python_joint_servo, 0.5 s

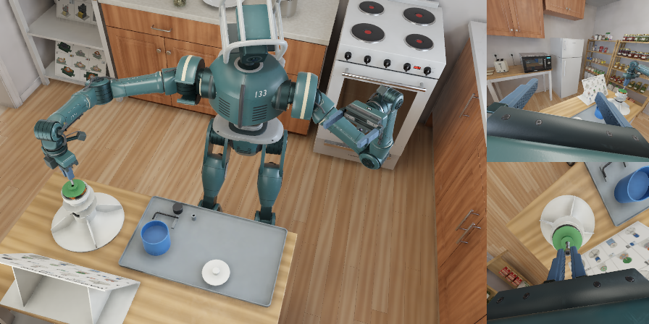R joints 90 67 -72 69 -96 106 -153, 477 -521 290, -1 1 -100, 44 90 0, 12. L joints 39 56 33 121 -80 82 -6, 376 329 578, 78 -62 -7, -62 -76 -17, 110. Torso joints 398. Base. Camera 1240 172 1394, -65 -9 -76, -18 98 4
right.servo_j([1.563, 1.167, -1.265, 1.197, -1.679, 1.856, -2.667])
right.gripper.move(0.012)
left.servo_j([0.684, 0.983, 0.579, 2.119, -1.403, 1.432, -0.111])
left.gripper.move(0.110)
torso.move(0.398)
base.move(0.000, 0.000, 0.000)

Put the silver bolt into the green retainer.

right.servo_j([1.551, 1.163, -1.271, 1.191, -1.688, 1.840, -2.671])
right.gripper.move(0.000)
